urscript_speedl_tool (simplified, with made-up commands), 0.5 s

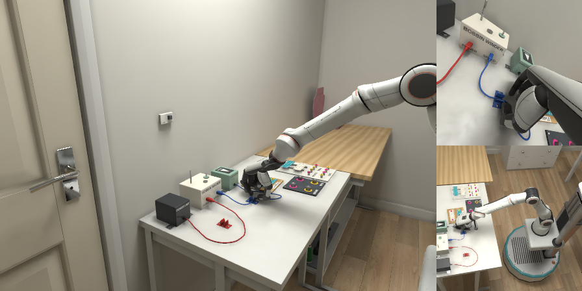R 145 524 1018, 0 100 0, -64 0 77, 12, tips 25 42 154, 25 91 156, 9 61 105, -14 57 94, -30 56 84. Base. Camera 528, 0 28 96, 100 2 0

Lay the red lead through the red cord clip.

speedl(in_tool([0.099, -0.063, -0.075, 0.00, 0.00, 0.13]), a=5)
rq_move(232)
set_thumb([0.000, 0.000, 0.000])
set_index([0.000, 0.000, 0.000])
set_middle([0.000, 0.000, 0.000])
set_ring([0.000, 0.000, 0.000])
set_little([0.000, 0.000, 0.000])
set_base([0.000, 0.000, 0.000])
